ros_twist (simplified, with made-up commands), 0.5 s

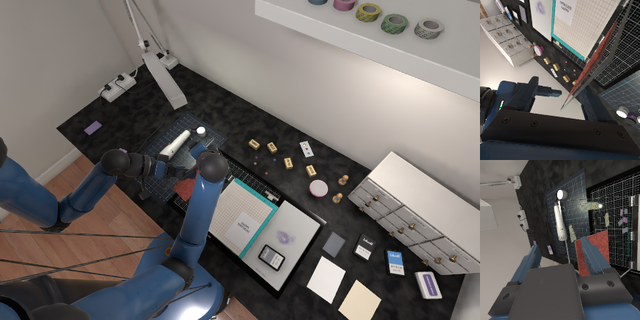R 485 86 287, 15 72 -68, 10 -69 -71, 76. L 407 60 274, 65 -41 -64, -12 78 -62, 76. Camera 334 -348 985, 29 39 -88, 73 -68 -6

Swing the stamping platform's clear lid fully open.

right_twist: {linear: {x: 0.015, y: -0.038, z: 0.024}, angular: {x: -0.11, y: -0.06, z: -0.09}}
right_gripper: {position: 0.076}
left_twist: {linear: {x: -0.008, y: 0.111, z: -0.055}, angular: {x: -0.24, y: 0.33, z: -0.31}}
left_gripper: {position: 0.076}
